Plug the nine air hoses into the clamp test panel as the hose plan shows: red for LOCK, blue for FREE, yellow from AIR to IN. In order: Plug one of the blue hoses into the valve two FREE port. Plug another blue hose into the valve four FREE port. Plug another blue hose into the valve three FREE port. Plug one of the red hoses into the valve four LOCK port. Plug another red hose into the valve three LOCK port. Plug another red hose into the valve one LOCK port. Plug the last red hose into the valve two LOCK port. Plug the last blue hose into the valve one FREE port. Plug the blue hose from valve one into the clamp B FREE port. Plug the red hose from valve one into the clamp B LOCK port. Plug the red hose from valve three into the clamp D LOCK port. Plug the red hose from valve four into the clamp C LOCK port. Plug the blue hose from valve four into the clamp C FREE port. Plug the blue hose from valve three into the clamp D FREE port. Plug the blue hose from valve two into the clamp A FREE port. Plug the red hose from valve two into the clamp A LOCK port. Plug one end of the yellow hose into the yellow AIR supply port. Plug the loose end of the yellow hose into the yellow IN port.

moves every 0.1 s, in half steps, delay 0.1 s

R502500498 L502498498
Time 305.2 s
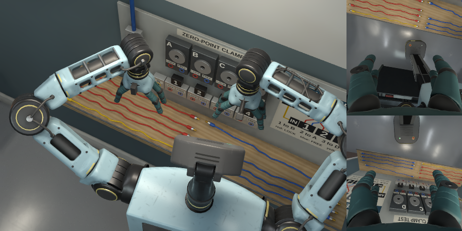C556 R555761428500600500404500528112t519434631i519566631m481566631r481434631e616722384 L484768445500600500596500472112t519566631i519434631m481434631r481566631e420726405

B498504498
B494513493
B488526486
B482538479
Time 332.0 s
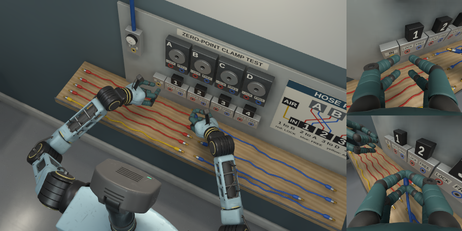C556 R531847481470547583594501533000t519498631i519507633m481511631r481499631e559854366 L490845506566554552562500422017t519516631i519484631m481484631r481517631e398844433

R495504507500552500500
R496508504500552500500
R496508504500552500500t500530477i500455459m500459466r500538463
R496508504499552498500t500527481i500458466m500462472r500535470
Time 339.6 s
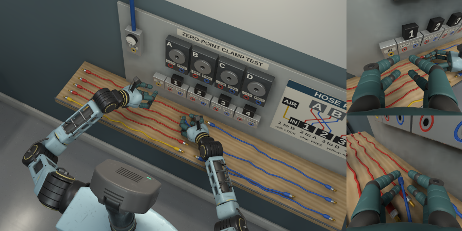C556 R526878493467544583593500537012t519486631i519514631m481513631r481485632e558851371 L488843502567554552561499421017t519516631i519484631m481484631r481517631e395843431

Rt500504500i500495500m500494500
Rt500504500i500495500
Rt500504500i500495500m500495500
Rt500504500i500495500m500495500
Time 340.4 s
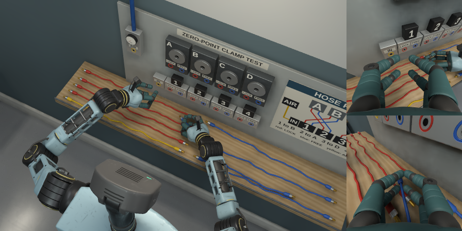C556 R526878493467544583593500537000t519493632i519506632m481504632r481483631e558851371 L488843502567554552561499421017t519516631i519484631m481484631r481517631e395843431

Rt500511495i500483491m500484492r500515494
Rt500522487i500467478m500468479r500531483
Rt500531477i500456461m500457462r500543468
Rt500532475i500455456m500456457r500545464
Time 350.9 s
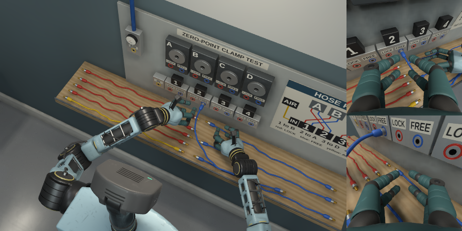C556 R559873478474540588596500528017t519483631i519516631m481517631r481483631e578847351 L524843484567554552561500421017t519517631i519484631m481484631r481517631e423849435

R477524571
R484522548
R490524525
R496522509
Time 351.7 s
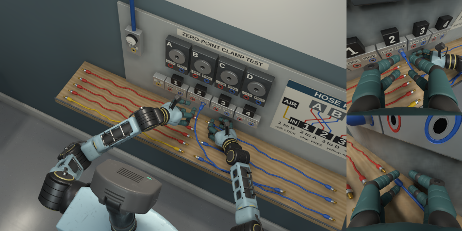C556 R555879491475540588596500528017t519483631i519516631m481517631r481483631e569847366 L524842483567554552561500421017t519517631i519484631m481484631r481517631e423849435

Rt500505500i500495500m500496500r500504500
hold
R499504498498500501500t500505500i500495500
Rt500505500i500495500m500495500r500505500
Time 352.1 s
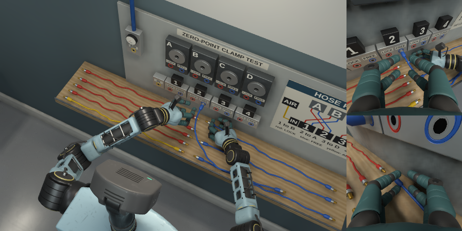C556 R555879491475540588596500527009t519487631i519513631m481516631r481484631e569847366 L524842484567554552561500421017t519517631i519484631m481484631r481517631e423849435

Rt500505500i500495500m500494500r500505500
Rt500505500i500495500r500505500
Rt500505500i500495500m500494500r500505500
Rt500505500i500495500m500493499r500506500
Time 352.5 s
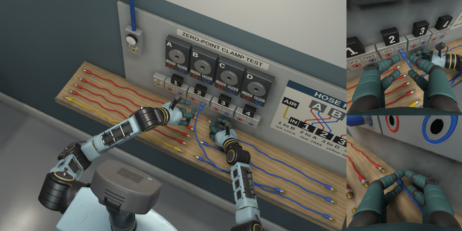C556 R556879491475540588596500527000t519493631i519508631m481514632r481489631e569847366 L524842483567554552561500421017t519517631i519484631m481484631r481517631e423849435

Rt500505500i500494500m500492499r500506500
Rt500506499i500493499r500507499
Rm500491499r500507499
Rm500491498r500508498
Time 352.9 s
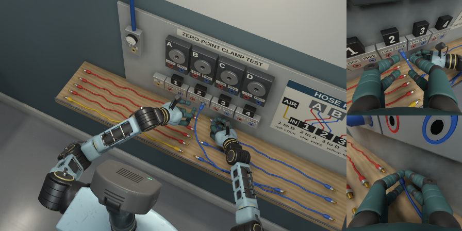C556 R555879491475540588596500527000t519495632i519507633m481513633r481491632e569847366 L524842483567554552561500421017t519517631i519484631m481484631r481517631e423849435

Rm500490498r500508499
Rt500507497i500488495m500489495r500510495
Rt500518490i500473484m500473485r500526485
R496504500t500528481i500459468m500458469r500540469
R496498497t500534473i500453455m500452457r500546456
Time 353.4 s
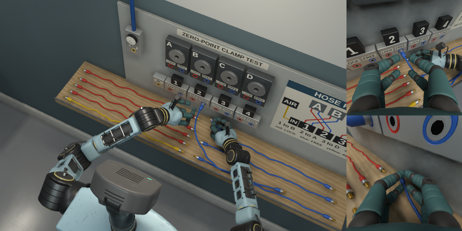C556 R555879491475540588596500527000t519496632i519506633m481512633r481492633e569847366 L524842484567554552561500421017t519517631i519484631m481484631r481517631e423849435

R494486487t500533474e513496491
R492472475500502500500t500532475
R488454453500506500500r500545457
R484440428500510500500
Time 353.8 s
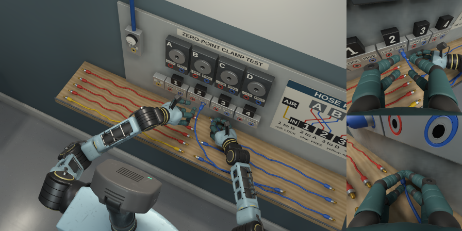C556 R555878490475541588596500527000t519498631i519506633m481511633r481493632e571847365 L524843484567554551561499421017t519517631i519484631m481484631r481517631e423850435

R485432411500516500500
R488430403500520500500
R498436414500528500500
R510446430500534500500
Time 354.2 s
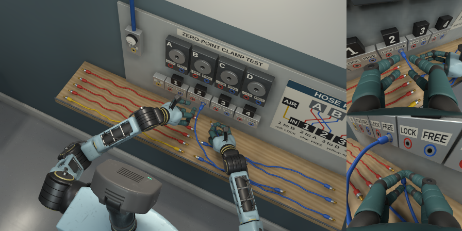C556 R553868477481541589598500520000t519498631i519506633m481511633r481493632e574851352 L524842484567554551561500421017t519517631i519484631m481484631r481517631e423850435

R524456450500542500500
R534462461502546499500
R540466469502550499500
R541468471502550499500
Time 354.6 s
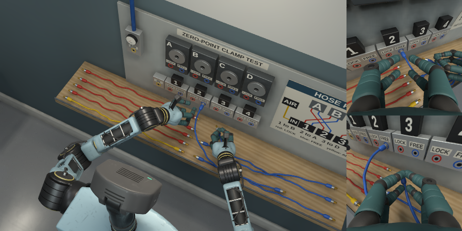C556 R556860467500541591600500500000t519498631i519506633m481511633r481493632e569857344 L524843484567554551561500421017t519517631i519484631m481484631r481517631e423850435

R541468471500552500500
R541468471500552500500e453522517
R540470473500552500500e456516524
R541470475500550500500
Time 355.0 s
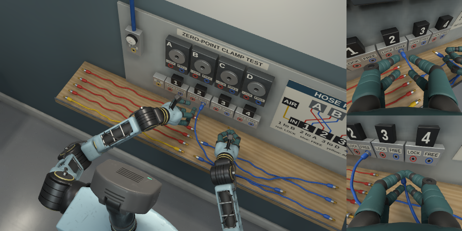C556 R563855463525541588596500473000t519498631i519506633m481511633r481494632e560862345 L524843484567554552561500421017t519517631i519484631m481484631r481517631e423850435

R544474485500546500500
R547478495500538500500
R543486505499528498500
R534492510499518498500
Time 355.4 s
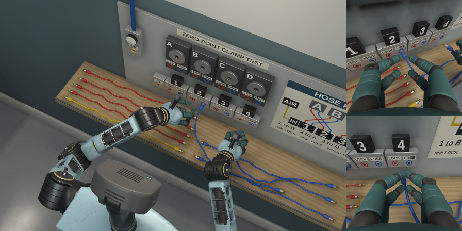C556 R571851460546541579586501449000t519498631i519506633m481511633r481494632e555863349 L524843484567554552561500421017t519517631i519484631m481484631r481517631e423849435

R522496509
hold
R504498500500502500500
hold
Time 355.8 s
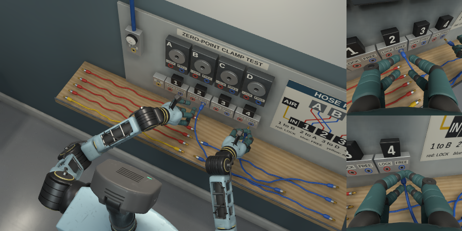C556 R576850461552541575582500443000t519498631i519506633m481511633r481494632e554863353 L524843484567554552561500421017t519517631i519484631m481484631r481517631e423850435

hold
hold
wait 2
R501500506500508500500
R504500513498514501500
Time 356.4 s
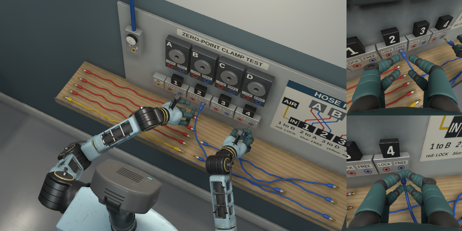C556 R576850461553541574582500442000t519498631i519506633m481511633r481494632e554863353 L524843484567554552561500421017t519517631i519484631m481484631r481517631e423850435

R504498518
R505498515
R504498512
R506500508
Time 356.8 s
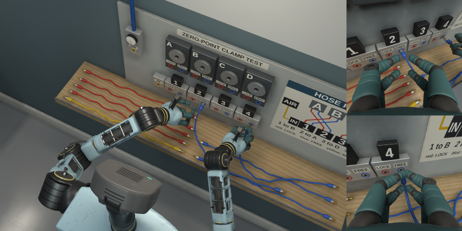C556 R577850464557542571578500437000t519498631i519506633m481511633r481494632e552862357 L524843484567554552561500421017t519517631i519484631m481484631r481517631e423849435

R506498508
R504498509
R504498507
hold
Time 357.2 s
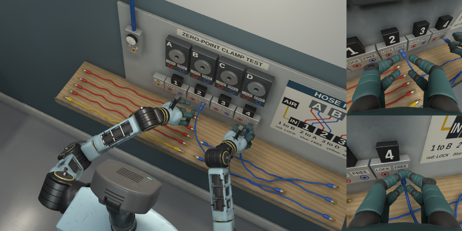C556 R578850466557542571578500437000t519498631i519506633m481511633r481494632e552861359 L524842484567554552561500421017t519517631i519484631m481484631r481517631e423850435

hold
Rr500545458
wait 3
R504500509
R510502515
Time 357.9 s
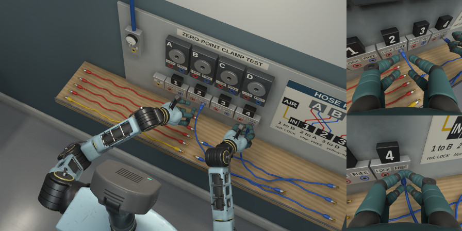C556 R578850466557542571578500437000t519498631i519506633m481511633r481494632e552861359 L524842484567554552561500421017t519517631i519484631m481484631r481517631e423849435

R512502521
R514504524e509488518
R514502524
R514502524
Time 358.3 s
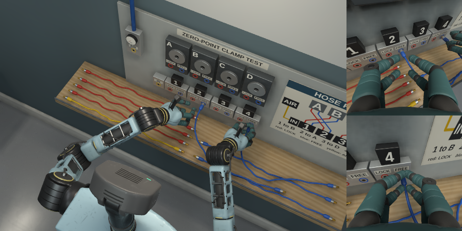C556 R579850468557543570578500437000t519498631i519506633m481511633r481494632e552860361 L524842483567553552561500421017t519517631i519484631m481484631r481517631e423849435

hold
hold
R504500504
R499500494
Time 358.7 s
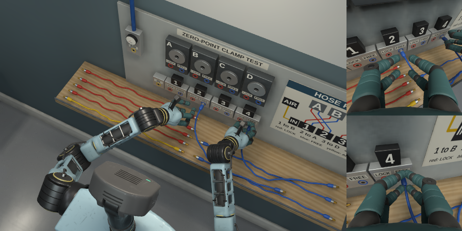C556 R580850469557543570578500437000t519498631i519506633m481511633r481494632e553859362 L523842483567553552561500421017t519517631i519484631m481484631r481517631e423849435

R494498487
R493498486
R494498487
R495498489
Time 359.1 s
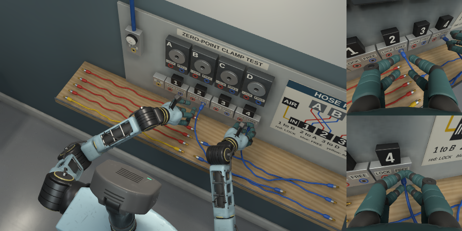C556 R579850468557543570578500437000t519498631i519506633m481511633r481494632e553860361 L524843484567554551561499421017t519517631i519484631m481484631r481517631e423849435

hold
hold
hold
hold
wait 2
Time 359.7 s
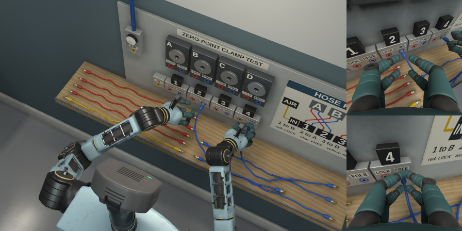C556 R579850467557542571578500437000t519498631i519506633m481511633r481494632e553861360 L524843484567554552561500421017t519517631i519484631m481484631r481517631e423850435

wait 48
R497498495 L486498503
R498498496t500525482i500460466m500458468r500538468 L471498510
R499498498t500507494i500482487m500479487r500517488 L447498524
R499498498t500489500i500505497m500501497r500495498 L431498532
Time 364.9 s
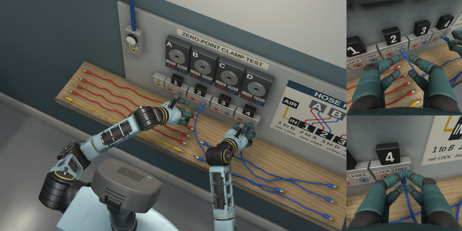C556 R579850468557542571578500437000t519498631i519506633m481511633r481494632e553861360 L522843485567554551561500421017t519517631i519484631m481484631r481517631e422850434

R499498498t500487500i500510498m500506498r500490499 L432498534
Rt500489501i500510500m500507499r500489500 L444500526
R498494496i500508501m500507500r500492500 L465498515
R498490496m500503500r500497500
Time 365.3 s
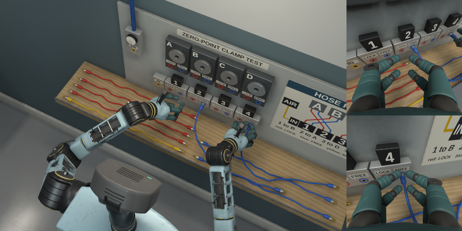C556 R579850468557542571578500437011t519486631i519513630m481515631r481486631e553861360 L512843490567553551561499421017t519516631i519484631m481484631r481517631e413849434

R497480495m500500501
R493472490500498500500t500505500i500496500m500496500r500504500
R483472488500490500500
R472476489500480500500t500505500i500495500m500495500r500504500e516500488
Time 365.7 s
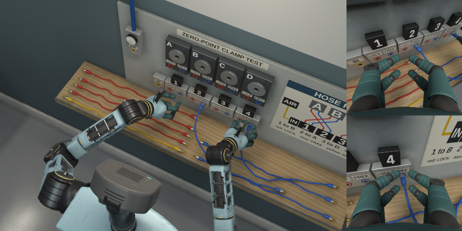C556 R578848467557542571578500438015t519485631i519516631m481517631r481483631e553860360 L510843491567554551561499421017t519517631i519484631m481484631r481517631e411848434

R462486492500470500500t500503500i500496500m500495500r500504500e522500478
R455492495502460499500t500501500i500499500m500499500r500501500e528500471 L501498497
R449498496501454502500t500508497i500489496m500489496r500511496e529500468
R447500497501452502500t500501500i500499500m500498500r500502500e531500467
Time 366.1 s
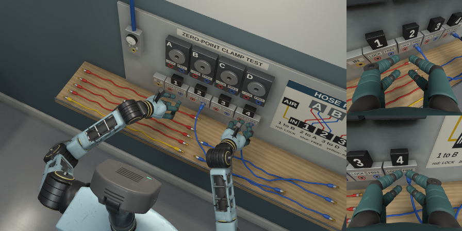C556 R573845466546542578586500449005t519490631i519511631m481512631r481488631e555860358 L510843491567554552561499421017t519517631i519484631m481484631r481517631e411848434

R445500498501452502500t500506497i500491496m500491496r500509496e534496470
R444500499502450499500t500497502i500503502m500503502r500498502
R444500499502450499500t500497501i500503501
R445500498500450500500m500503502
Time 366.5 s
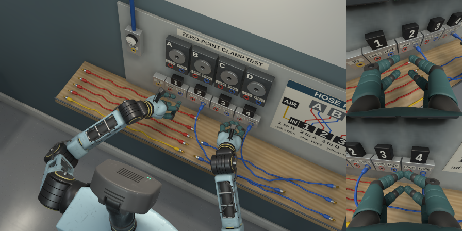C556 R563845466524542588596500474000t519493630i519507630m481507629r481493629e560860353 L510843491567554552561499421017t519517631i519484631m481484631r481517631e412848434

R445502498501450502500
R445502498501450502500
R445502498501450502500
R447504497501450502500
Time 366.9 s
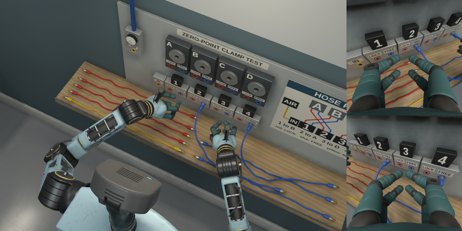C556 R554845467499542591600500501004t519490631i519510631m481510631r481490631e566858350 L510843491567554552561500421017t519517631i519484631m481484631r481517631e412848434

R454520498500450500500
R465538497500450500500
R479564499501452502500
R490586498501454502500t500494500i500506500m500506500r500494500
